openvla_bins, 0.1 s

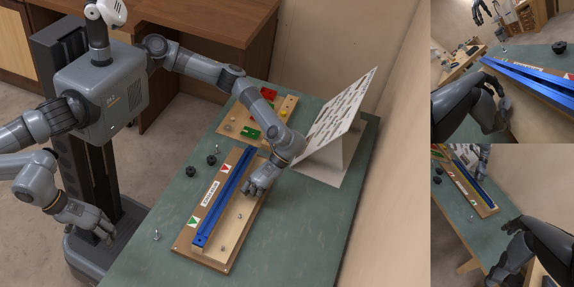R -328 232 1161, -6 71 70, 99 11 -2, 96, tips 17 -13 122, 29 106 123, 6 107 125, -18 107 121. L 129 163 1489, -15 68 71, 70 -44 56, 13, tips 17 -25 108, 26 -65 110, 6 -44 66, -13 -42 59. Camera 1179, 6 -71 -70

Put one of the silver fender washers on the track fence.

128 128 128 128 128 128 255 128 128 128 128 128 128 128 128 128 128 128 128 128 129 129 128 128 128 0 128 128 128 128 128 128 128 128 128 128 128 128
